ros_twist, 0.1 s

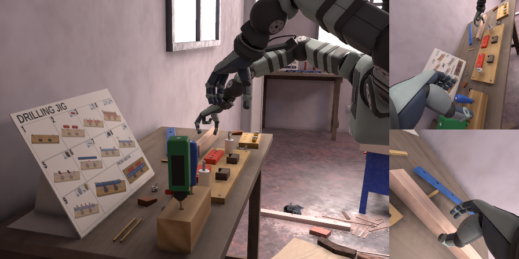R 619 -299 59, 4 0 -100, 100 0 4, 48, tips 13 9 104, 20 70 105, 5 70 105, -8 34 55. L 411 321 286, 0 0 -100, -86 51 0, 66, tips 13 0 105, 17 -79 105, 3 -79 105, -11 -79 102. Base. Camera 251 1181 432, 26 -94 -23, -96 -27 0

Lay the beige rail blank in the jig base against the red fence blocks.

right_twist: {linear: {x: 0.001, y: 0.000, z: -0.057}, angular: {x: 0.00, y: 0.00, z: 0.00}}
right_gripper: {position: 0.043}
right_thumb: {thumb_x: -0.001, thumb_y: 0.040, thumb_z: 0.000}
right_index: {index_x: 0.000, index_y: -0.045, index_z: 0.000}
right_middle: {middle_x: 0.000, middle_y: -0.032, middle_z: 0.000}
right_ring: {ring_x: 0.000, ring_y: 0.000, ring_z: 0.000}
left_twist: {linear: {x: 0.000, y: 0.000, z: 0.000}, angular: {x: 0.00, y: 0.00, z: 0.00}}
left_gripper: {position: 0.066}
left_thumb: {thumb_x: 0.000, thumb_y: 0.000, thumb_z: 0.000}
left_index: {index_x: 0.000, index_y: 0.000, index_z: 0.000}
left_middle: {middle_x: 0.000, middle_y: 0.000, middle_z: 0.000}
left_ring: {ring_x: 0.000, ring_y: 0.000, ring_z: 0.000}
cmd_vel: {linear: {x: 0.000, y: 0.000}, angular: {z: 0.00}}
